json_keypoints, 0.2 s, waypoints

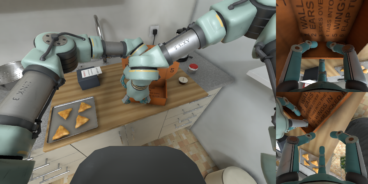R 442 14 126, 35 12 -93, -93 -5 -36, 49, tips 0 -29 146, 30 17 147, -30 17 147. L 569 47 69, 3 17 -98, -92 -37 -9, 30, tips 0 23 147, 20 -11 146, -20 -12 146. Base. Head 0 47. Camera 107 1 526, 68 0 -73, 0 -100 0
{"right": {"points": [400.2, -0.6, 237.6, 474.3, 15.8, 138.4, 410.2, 12.2, 113.8], "thumb": [0.0, -29.1, 146.3], "index": [29.5, 16.7, 146.6], "middle": [-29.5, 17.1, 147.1]}, "left": {"points": [565.4, 25.6, 187.5, 545.7, 37.3, 67.0, 591.8, 55.9, 71.7], "thumb": [0.0, 22.8, 146.7], "index": [20.1, -11.4, 146.2], "middle": [-19.7, -11.6, 146.2]}, "base": [0.0, 0.0, 0.000], "head": [0.000, 0.818]}

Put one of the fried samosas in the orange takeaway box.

{"right": {"points": [393.0, -69.2, 247.8, 467.6, -52.2, 148.7, 401.0, -56.5, 123.5], "thumb": [0.0, -32.7, 146.9], "index": [29.7, 17.0, 147.2], "middle": [-29.3, 17.1, 147.0]}, "left": {"points": [566.5, 23.6, 186.5, 546.4, 36.4, 66.3, 592.3, 54.7, 70.8], "index": [19.0, -10.3, 146.0], "middle": [-20.0, -11.7, 146.5]}, "base": [0.0, -0.1, 0.000], "head": [-0.003, 0.818]}
